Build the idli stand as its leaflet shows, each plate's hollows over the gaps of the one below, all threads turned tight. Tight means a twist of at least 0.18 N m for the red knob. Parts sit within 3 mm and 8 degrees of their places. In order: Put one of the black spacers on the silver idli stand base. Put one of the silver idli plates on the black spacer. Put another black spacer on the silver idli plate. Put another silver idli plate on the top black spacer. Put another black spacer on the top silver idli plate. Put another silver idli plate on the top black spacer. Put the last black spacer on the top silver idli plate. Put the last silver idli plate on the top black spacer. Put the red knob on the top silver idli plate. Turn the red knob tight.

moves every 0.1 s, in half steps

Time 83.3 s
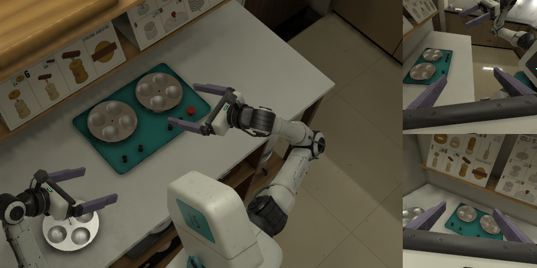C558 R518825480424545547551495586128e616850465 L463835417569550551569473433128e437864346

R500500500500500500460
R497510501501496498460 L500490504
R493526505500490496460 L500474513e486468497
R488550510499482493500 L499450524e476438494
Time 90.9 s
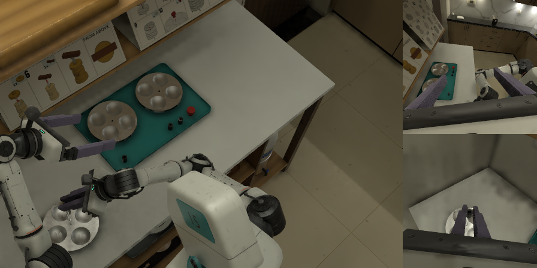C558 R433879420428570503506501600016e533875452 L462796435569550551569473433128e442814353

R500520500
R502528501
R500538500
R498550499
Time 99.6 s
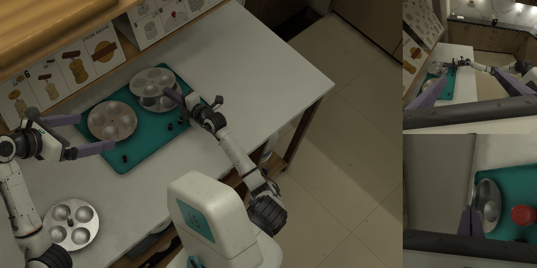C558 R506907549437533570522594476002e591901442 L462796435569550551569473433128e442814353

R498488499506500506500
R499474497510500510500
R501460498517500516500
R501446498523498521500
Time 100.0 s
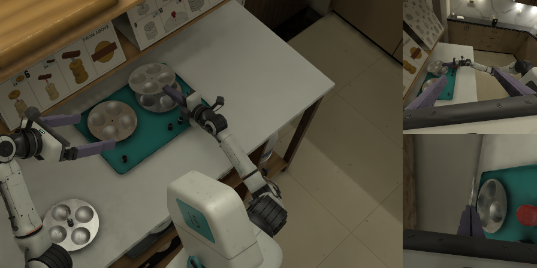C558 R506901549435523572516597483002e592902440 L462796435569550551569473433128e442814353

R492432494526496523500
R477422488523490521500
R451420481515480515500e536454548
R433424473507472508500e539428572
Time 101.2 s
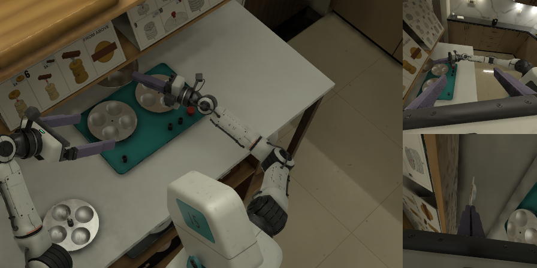C558 R477866533407500537500600500002e597880462 L462796435569550551569473433128e442814353

R454482417502464501500
R464494406500464500500
R473508397499464502500
R482518393499464502500
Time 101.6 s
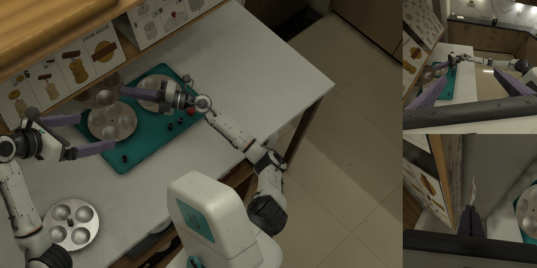C558 R469865513401500510500600500002e592883460 L462796435569550551569473433128e442814353

R487524389499464502500
R488524390502466501500
R488524390502466501500
R490524391500466500500e483522484
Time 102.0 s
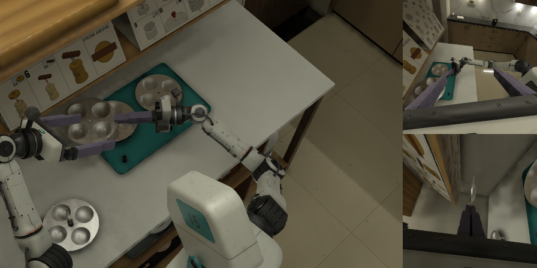C558 R466870489401500484500600501002e592888457 L462796435569550551569473433128e442814353

R490526391500464500500
R490526391500464500500
R487522391499466502500
R481520395499466502500
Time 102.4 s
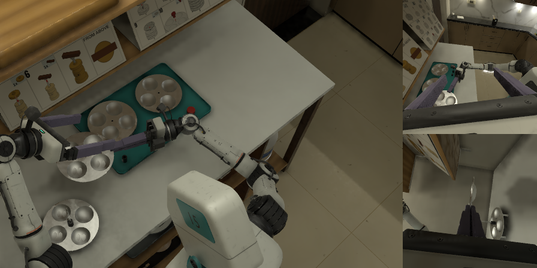C558 R463876464409500458500600500002e587892454 L462796435569550551569473433128e442814353

R468516397500466500500
R459512402500468500500
R455510410500472500500
R455510422500478500500
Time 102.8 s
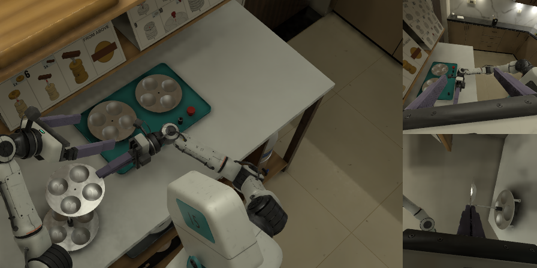C558 R455879443422500437500600500002e574894453 L462796435569550551569473433128e442814353

R466516441500486500500
R480522460
R492516480
R498506492
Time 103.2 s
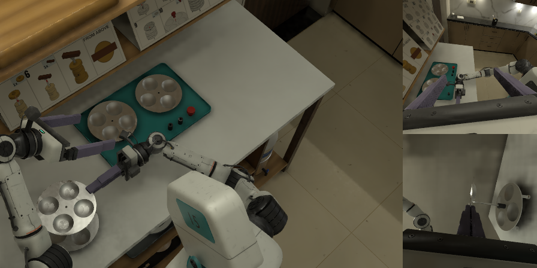C558 R450883433426500433500600501002e569895451 L462796435569550551569473433128e442814353

R501500498500498500500
R500500500
R499500502497500501500
hold
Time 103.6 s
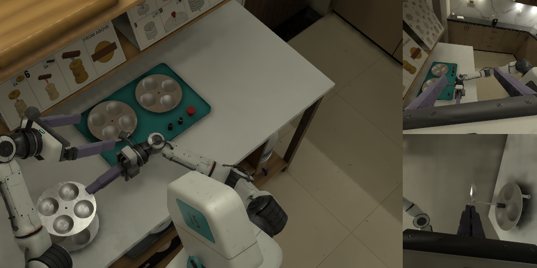C558 R450883433427500432500600500002e568895451 L462796435569550551569473433128e442814353

hold
hold
R501498503497500501500
R501502503
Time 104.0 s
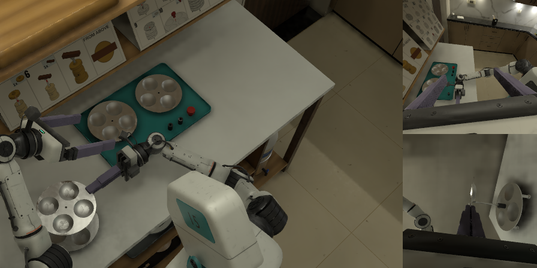C558 R450883433427499432500600499002e568895451 L462796435569550551569473433128e442814353

R500508500
R500512500499502502500
R500516500
R500512500
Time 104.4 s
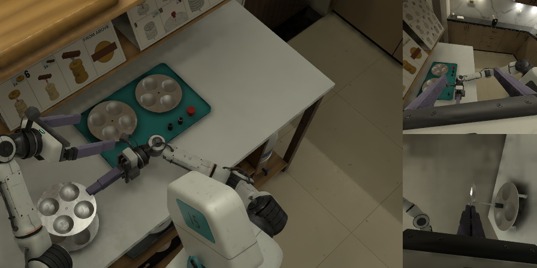C558 R450886433426499433499600499002e568896450 L462796435569550551569473433128e442814353

hold
hold
R500514500501500498500
R500532500504500497500
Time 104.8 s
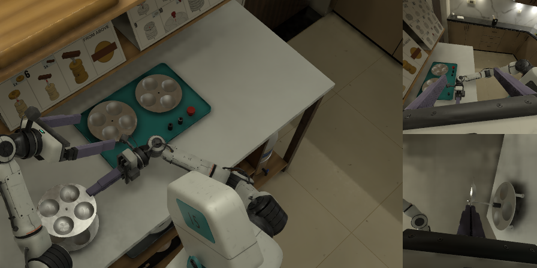C558 R450888433426500433500600500002e568897449 L462796435569550551569473433128e442814353

R501544498506500494500e498506492
R501552498506500492500
R500554500506500492500
R498556499506500494500
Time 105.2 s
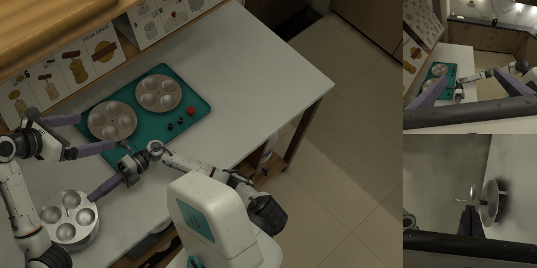C558 R450900433426508433506600505002e568898448 L462796435569550551569473433128e442814353

R498546499506500494500
R501538498506500494528
R502520501
hold
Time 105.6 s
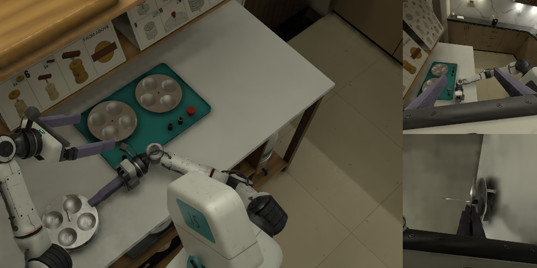C558 R450907433427512433509599508014e568898448 L462796435569550551569473433128e442814353

hold
R500500500
hold
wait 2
R512500511
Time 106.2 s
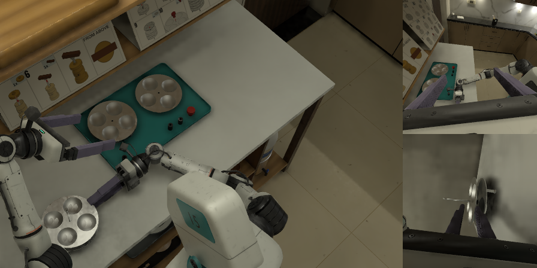C558 R450906433427512433509599508030e568898448 L462796435569550551569473433128e442814353

R525498525
R531482530
R529464527502500501503
R511446522509498500500
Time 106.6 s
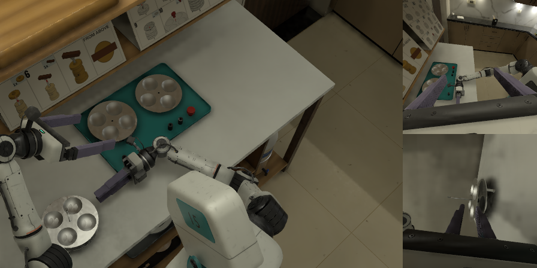C558 R456903439427512433509599508030e573896451 L462796435569550551569473433128e442814353

R489436517521498500500
R472446510530500500500
R465462506534500500500
R474476511536498501500
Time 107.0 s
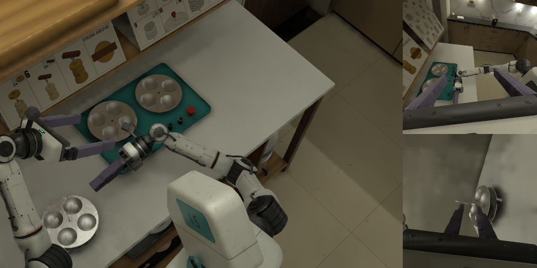C558 R451891441427526436509596528033e569888458 L462796435569550551569473433128e442814353

R490486519537500499500
R510498528537500499500
R524508535536500501500
R533516540536498501500
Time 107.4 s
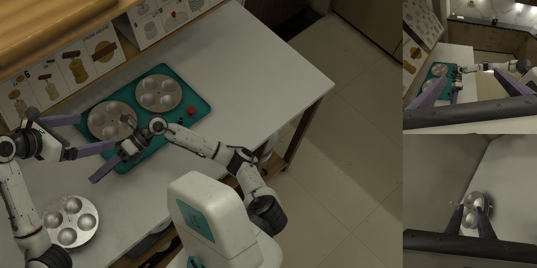C558 R452890447427542446509584554033e571882463 L462796435569550551569473433128e442814353

R538516543536498501500
R542516545537498499500e539486512
R543516543537500499500
R541516542536500501500
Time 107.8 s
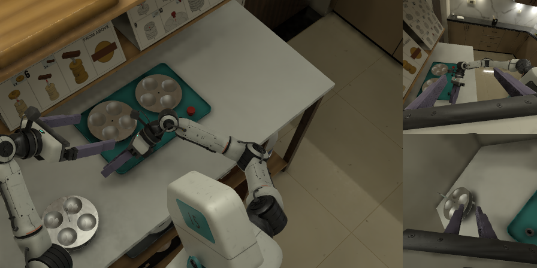C558 R461894457428556459509566575033e579878466 L462796435569550551569473433128e442814353

R540514544536498501500
R539514546537498499500
R539516546537500499500
R537518545537500499500
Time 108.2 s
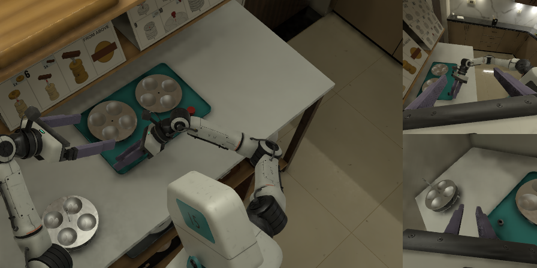C558 R470897467428565476508542590033e589874467 L462796435569550551569473433128e442814353

R534520547536498501500
R529526547534498500500
R522528548535500498500
R517532545534500500500
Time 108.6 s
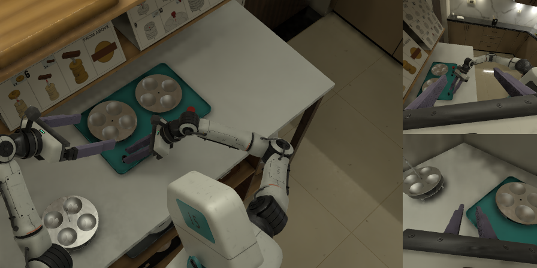C558 R476902477428569494507516598033e597871467 L462796435569550551569473433128e442814353

R512534541530500500500
R502538526519500499500
R493536512509500500500
R494522503
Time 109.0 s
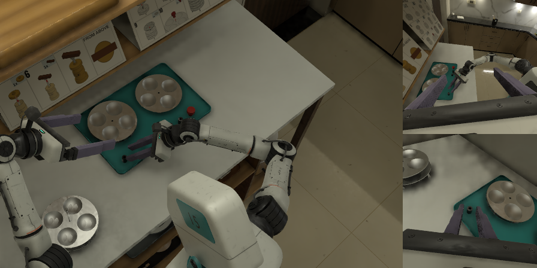C558 R477910483428570505507500600033e599872465 L462796435569550551569473433128e442814353

hold
hold
R493508501
R484518501
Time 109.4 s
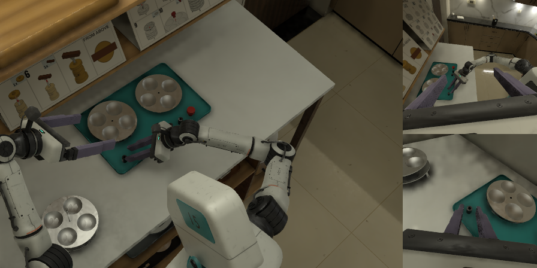C558 R476912483428569505507500600033e598873465 L462796435569550551569473433128e442814353

R479524500
R478524502
R483522502
R488520501
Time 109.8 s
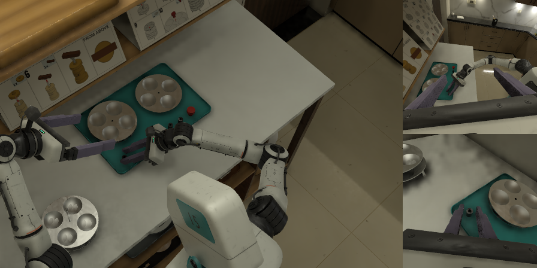C558 R472917484428569505507501600033e594877464 L462796435569550551569473433128e442814353

R495512502501500498500
hold
R500498500
R501498498500500500467
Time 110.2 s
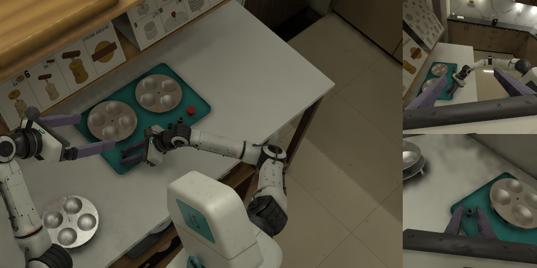C558 R471919484429570505507500600033e593877464 L462796435569550551569473433128e442814353

R500500500
hold
R500500500
hold
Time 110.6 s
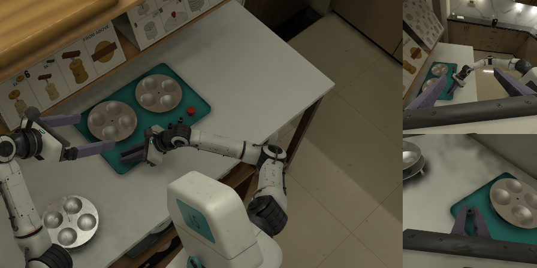C558 R471919484429570505507500600017e593877464 L462796435569550551569473433128e442814353

hold
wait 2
R500484500
R497464496
R490444485500498500500
